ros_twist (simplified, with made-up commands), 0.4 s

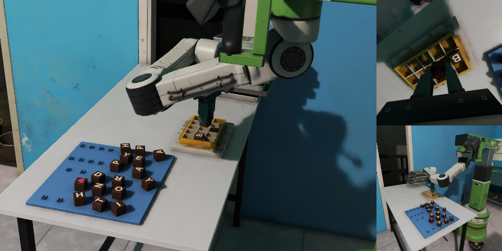R 569 -224 95, 0 1 -100, 36 93 1, 29. Base. Camera 289 1256 811, 20 -87 -45, -97 -24 4

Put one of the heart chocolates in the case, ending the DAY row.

twist: {linear: {x: -0.052, y: -0.203, z: -0.018}, angular: {x: 0.00, y: 0.00, z: 0.74}}
gripper: {position: 0.027}
cmd_vel: {linear: {x: 0.000, y: 0.000}, angular: {z: 0.000}}
